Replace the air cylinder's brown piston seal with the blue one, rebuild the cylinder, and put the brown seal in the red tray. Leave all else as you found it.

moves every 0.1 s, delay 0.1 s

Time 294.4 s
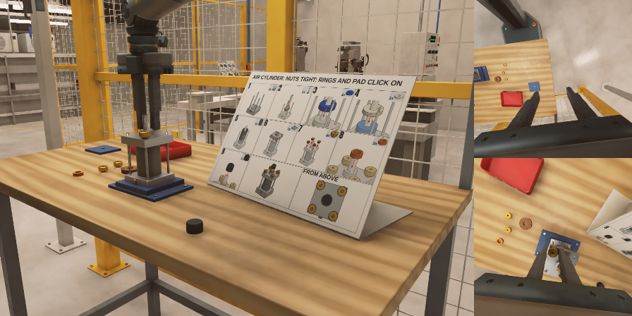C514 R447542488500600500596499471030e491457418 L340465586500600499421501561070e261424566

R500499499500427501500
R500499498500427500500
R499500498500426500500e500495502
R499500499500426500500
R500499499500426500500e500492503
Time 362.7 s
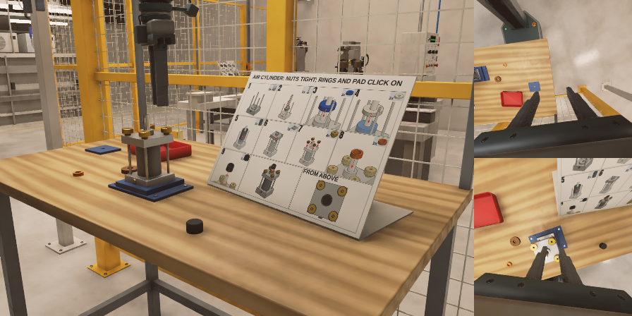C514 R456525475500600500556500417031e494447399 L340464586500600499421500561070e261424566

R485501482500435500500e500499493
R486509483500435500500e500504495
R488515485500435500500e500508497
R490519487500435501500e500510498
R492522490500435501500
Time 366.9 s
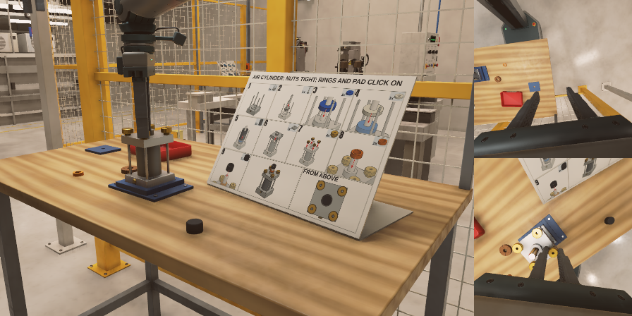C514 R449542467500600500488500401024e494461395 L340464586500600499421501561070e261424566

hold
R499500499500514499500
hold
hold
hold
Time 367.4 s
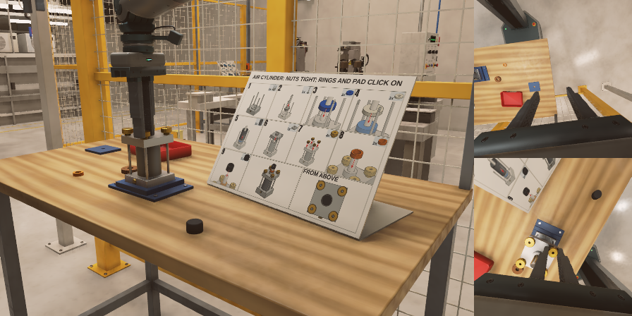C514 R449542467500600500461500408023e494462396 L340464586500600499421501561070e261424566

hold
R500499499500501500514
R500499499500501500508
R500498500
R500491500500499500500
R500482499500494500500
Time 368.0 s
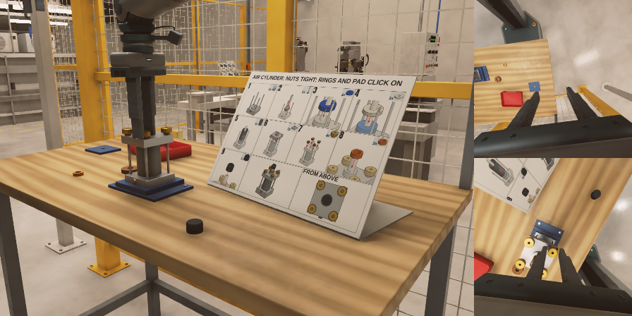C514 R449542467500600500460500408031e494461396 L340464586500600499421500561070e261424566

R500474500500478500500
R500471500500461501500
R501471502500447500500e501483502
R503471503500440500500e501481502
R505473506500438500500e501483504
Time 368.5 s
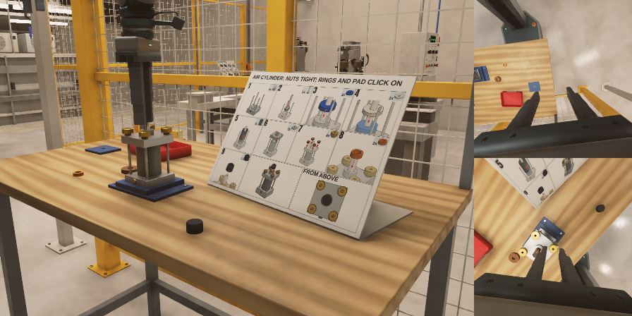C514 R450531467500600500508500400031e494456395 L340464586500600499421500561070e261424566

R507475509500437500500e500486505
R510479513500437500500e500488507
R513484515500436500500e500490508
R515492517500436500500
R516501517500437500500
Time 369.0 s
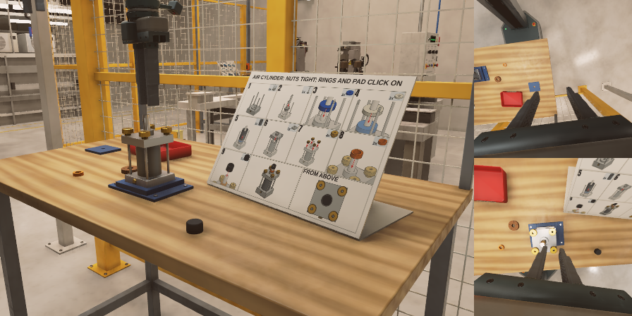C514 R453524472500600500575500434031e494451398 L340465586500600499421501561070e261424566

R514511516500437500500
R512518513500437500500
R509523510500436500500e500511508
R506525507500437500500e500510507
R504525504501437500500e499508507
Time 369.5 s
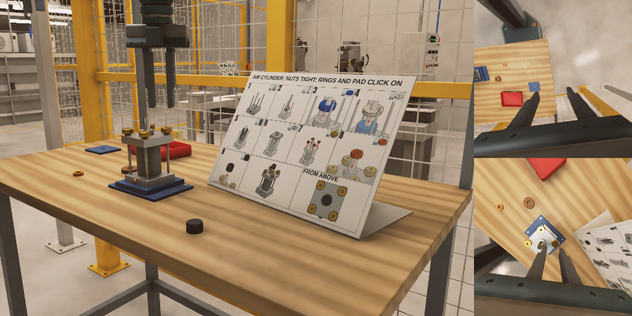C514 R458529478500600499599500512031e494454401 L340464586500600499421500561070e261424566

R502524502501440500500
R501517500501455500500
R500509500
R500502499500489500500
R499500499
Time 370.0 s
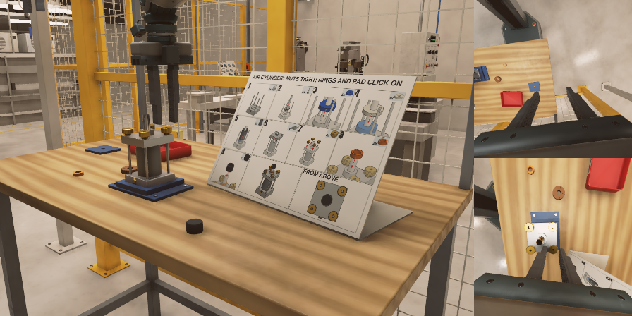C514 R459537479500600500573500569031e494456402 L340464586500600499421501561070e261424566

hold
hold
R500506499
R500511499
R500515499
